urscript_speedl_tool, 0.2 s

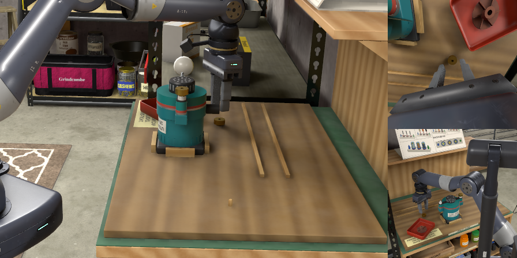R 77 455 1390, -1 100 -1, -41 1 91, 38. Camera 525, 1 35 94, 100 -3 0

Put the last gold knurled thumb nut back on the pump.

speedl(in_tool([0.001, 0.004, 0.001, 0.01, 0.00, -0.03]), a=5)
rq_move(166)
